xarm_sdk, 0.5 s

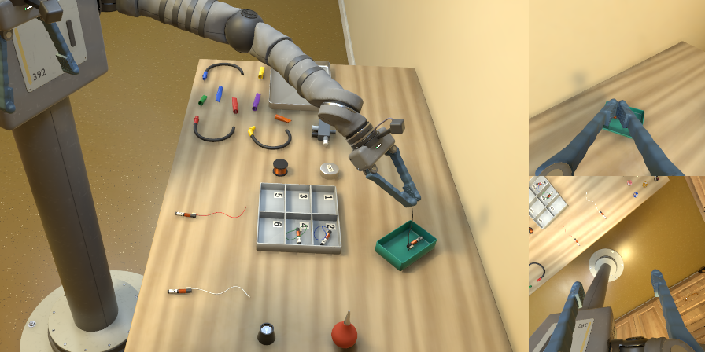R 330 -220 457, 0 0 -100, 1 -100 0, 124. L 889 206 139, 77 -5 -63, -19 -97 -16, 0. Camera 1040 -730 944, -37 67 -64, 86 50 3
right.set_servo_cartesian([330.2, -219.8, 457.1, -179.8, 0.1, 0.5])
right.set_gripper_position(850)
left.set_servo_cartesian([889.3, 205.8, 138.7, -166.1, -49.3, -21.8])
left.set_gripper_position(0)

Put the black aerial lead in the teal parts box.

right.set_servo_cartesian([330.2, -219.9, 457.1, -179.9, 0.1, 0.5])
left.set_servo_cartesian([894.5, 227.3, 84.1, -165.1, -56.4, -21.6])
